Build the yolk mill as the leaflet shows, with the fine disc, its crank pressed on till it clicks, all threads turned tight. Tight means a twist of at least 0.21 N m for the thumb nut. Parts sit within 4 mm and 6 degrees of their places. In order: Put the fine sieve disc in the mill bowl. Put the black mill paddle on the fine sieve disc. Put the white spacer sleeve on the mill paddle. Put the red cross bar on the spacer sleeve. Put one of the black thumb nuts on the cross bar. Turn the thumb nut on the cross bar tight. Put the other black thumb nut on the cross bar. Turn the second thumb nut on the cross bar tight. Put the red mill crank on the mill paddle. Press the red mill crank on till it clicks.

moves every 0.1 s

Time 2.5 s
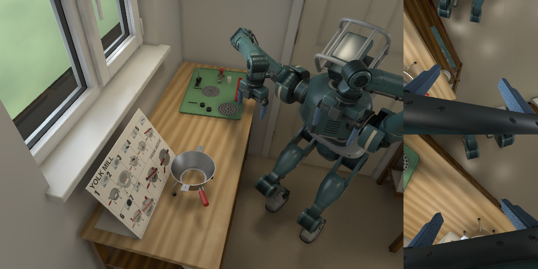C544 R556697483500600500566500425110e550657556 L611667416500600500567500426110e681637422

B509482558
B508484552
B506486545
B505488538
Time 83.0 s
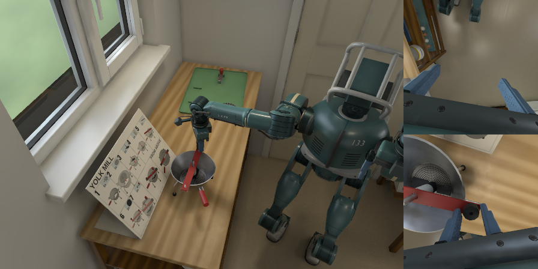C544 R505730466500600500469500595036e571666429 L629667365500600500582500443110e696637387

R500500500500446500500
R500500501500447500500e502481512
R500500500500446500500
R500500500500446499500
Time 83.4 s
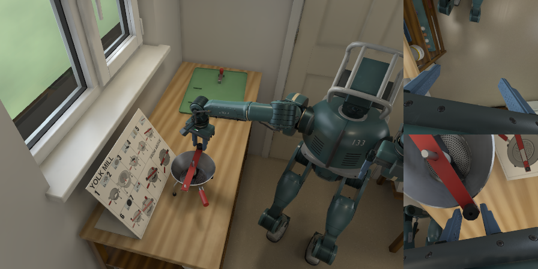C544 R505730466500600499411500547036e572658434 L629667365500600500582500443110e696637387

R500500500501446499500
R499499500501446500500
R500499500500446500500
R500500501500451499500
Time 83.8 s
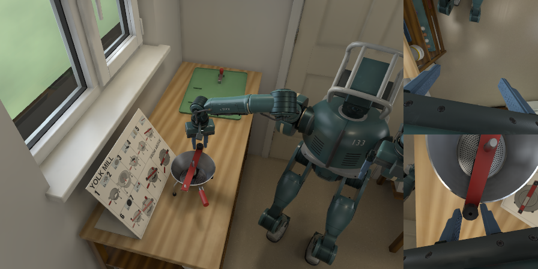C544 R505730466500600500402500481036e572652440 L629667365500600500582500443110e696637387

R500500500500459499500
R500500500500472500500
R500499500500487500500
R500500500
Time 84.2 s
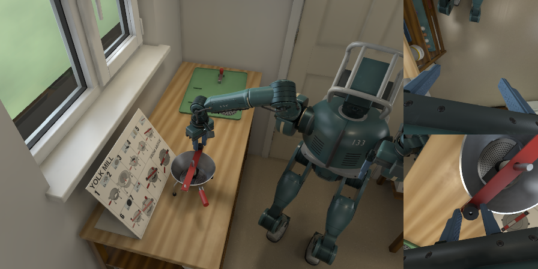C544 R505730466500600500425500434036e572648444 L629667365500600500582500443110e696637387

hold
hold
R500500500500500500496
hold
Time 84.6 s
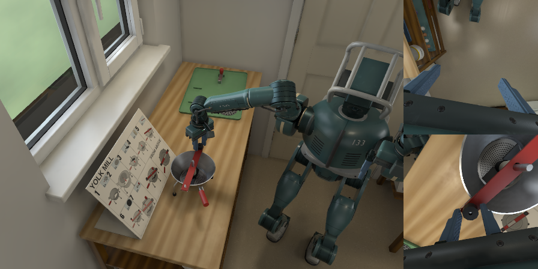C544 R505730466500600500425500434036e572648444 L629667365500600500582500443110e696637387

R499500500500500500468
hold
hold
hold
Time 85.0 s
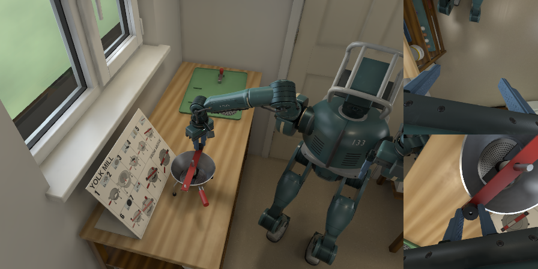C544 R505730466500600500425500434028e572648444 L629667365500600500582500443110e696637387

R499500499500507500500
R499500499500520501500
R499500499500534501500
R500500499500545501500
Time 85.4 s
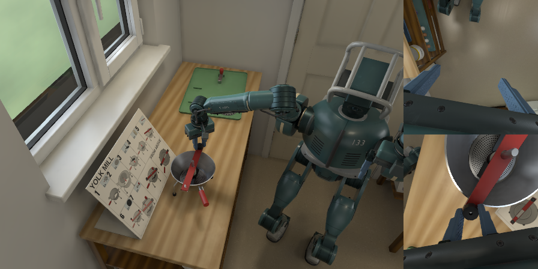C544 R505730466500600500407500463028e572650442 L629667365500600500582500443110e696637387

R500500499500551501500
R500500499500553501500
R500500499500554501500e500515487
R499501499500554501500
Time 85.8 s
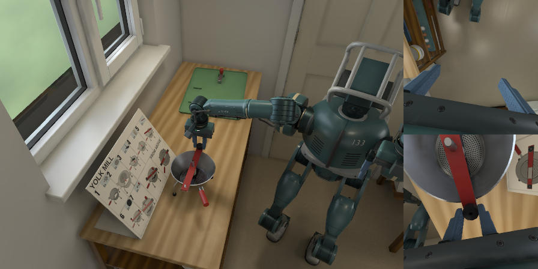C544 R505730466501600500407501538028e571657435 L629667365500600500582500443110e696637387

R499501499500554502500
R499501499500554502500
R500501499500554501500
R500501499501553501500
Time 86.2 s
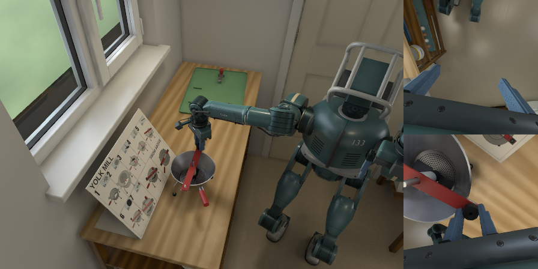C544 R505730466501600499460501592028e570664430 L629667365500600500582500443110e696637387

R500501499501554501500
R500501499501554501500
R500501499501554501500e499514493
R500501500501554501500
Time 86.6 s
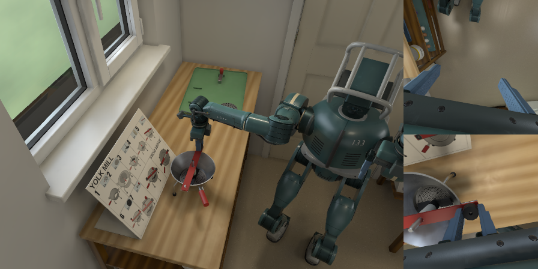C544 R505730466500600499526501596028e569670427 L629667365500600500582500443110e696637387

R500501500501553501500
R500501499500554501500
R500501499500554500500
R500501499500554500500e498512495
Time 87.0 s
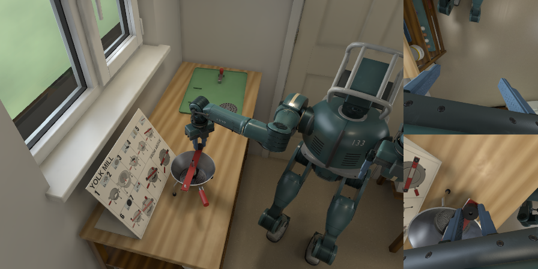C544 R505730466500600500591500542028e568677424 L629667365500600500582500443110e696637387

R500501499500554501500
R500501499500554501500
R500501499500554501500
R500502499500554501500
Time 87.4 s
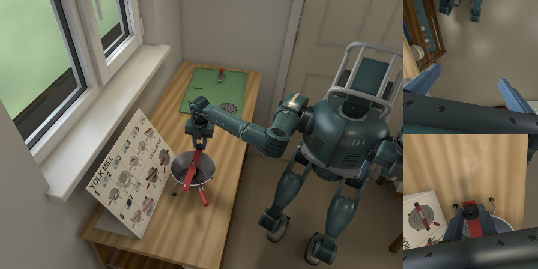C544 R505730466501600500594499467028e567682423 L629667365500600500582500443110e696637387

R500502499500554501500e498510498
R500502499500554501500
R500502499500549501500
R500502499500541501500
